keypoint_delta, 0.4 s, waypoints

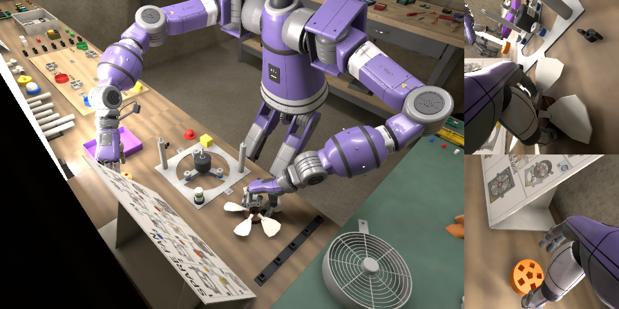R -314 671 601, 1 100 0, 8 -1 -100, 79, tips 15 0 125, 24 94 125, 7 94 125, -10 40 66. L 99 712 493, -19 91 -36, 88 0 -48, 34, tips 15 -14 124, 15 -82 125, 6 -45 63, -10 -42 56. Base. Camera 727, 3 70 72, 100 -4 0

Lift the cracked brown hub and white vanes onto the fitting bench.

R502526502497500490501499509t500504500i500494500m500495500r500500500 L501500500486499506511499494t500499500i500501500m500500500 B499500500
